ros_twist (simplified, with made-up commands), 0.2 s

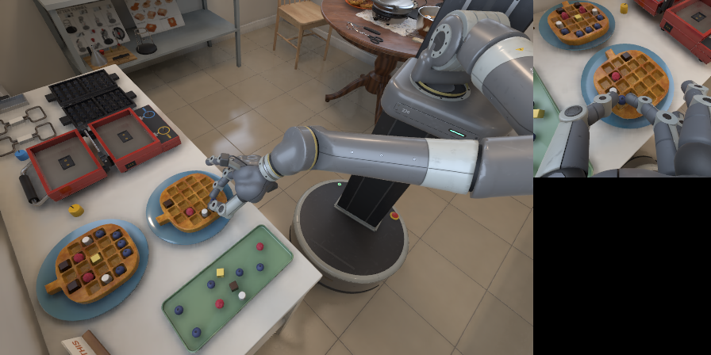R 592 -306 69, 43 -58 -70, -78 -62 3, 9, tips 0 -17 176, 30 104 172, 0 15 178, -30 104 172. Camera 823 -2 635, -51 -34 -79, -60 80 5

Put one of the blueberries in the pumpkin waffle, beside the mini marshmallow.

twist: {linear: {x: 0.006, y: -0.003, z: -0.048}, angular: {x: 0.00, y: 0.00, z: 0.02}}
gripper: {position: 0.000}
thumb: {thumb_x: 0.000, thumb_y: 0.000, thumb_z: 0.000}
index: {index_x: 0.000, index_y: -0.004, index_z: 0.005}
middle: {middle_x: 0.000, middle_y: 0.000, middle_z: 0.000}
ring: {ring_x: 0.000, ring_y: -0.005, ring_z: 0.005}
